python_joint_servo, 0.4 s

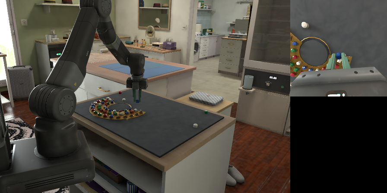R joints -43 47 81 1 47 -12, 508 331 71, 5 6 -100, 81 -58 0, 18. Torso joints 504. Base. Camera 40 -846 533, 38 86 -33, 92 -39 2
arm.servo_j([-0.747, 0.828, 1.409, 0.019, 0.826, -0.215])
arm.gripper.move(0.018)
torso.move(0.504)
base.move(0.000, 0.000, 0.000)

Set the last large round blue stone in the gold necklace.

arm.servo_j([-0.797, 0.697, 1.727, 0.016, 0.649, -0.209])
arm.gripper.move(0.000)
